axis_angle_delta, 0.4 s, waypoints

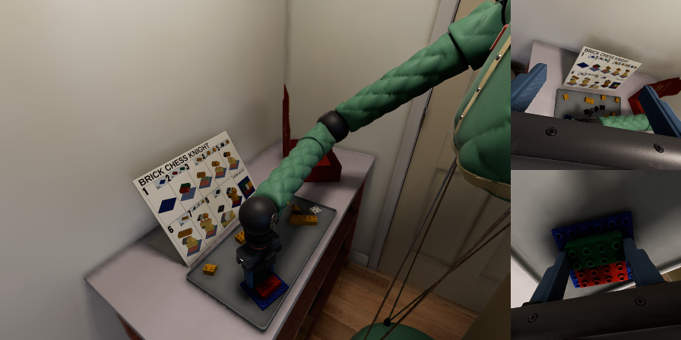R 504 288 860, 1 0 -100, -31 -95 0, 62. L 607 542 1471, 65 -41 -64, -16 -89 42, 110. Camera 264 652 1437, 48 -72 -50, -85 -53 -4

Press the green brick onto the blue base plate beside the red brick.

right position: 0.0 0.0 -1.6; rotation: 0.98 0.17 -0.06 0.1; gripper: 5.2
left position: -0.1 0.0 0.1; rotation: 0.58 -0.81 0.02 0.1
